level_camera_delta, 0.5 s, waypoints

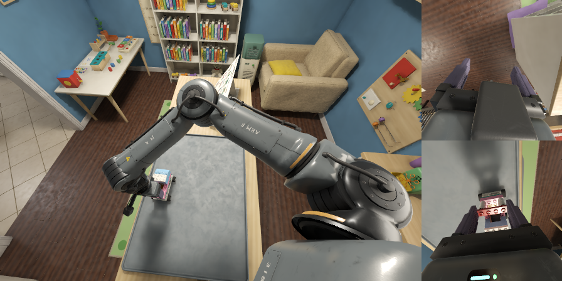R -248 694 165, 0 100 2, -99 -1 13, 63. L -390 733 -542, 0 100 0, 58 0 82, 94. Base. Head -55 58. Camera 831, 0 84 53, 100 0 0

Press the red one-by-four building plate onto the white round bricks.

R501506499500500500490 L500500500 B500500500
